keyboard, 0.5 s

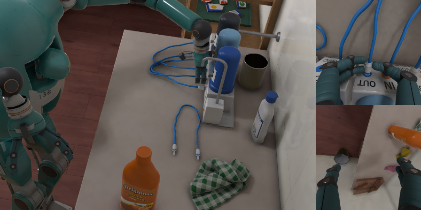R -206 1024 772, 32 90 -28, 94 -25 25, 126, tips 0 -75 146, 12 74 147, -12 74 147. L 285 1264 1399, 13 99 0, 3 0 100, 12, tips 0 16 129, 12 -12 130, -12 -15 130. Camera 1309, 7 71 70, 100 -9 0

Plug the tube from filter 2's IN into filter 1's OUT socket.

L> a1 s1 z10 thumb 0 2 0 index 0 -1 0 middle 0 -1 0
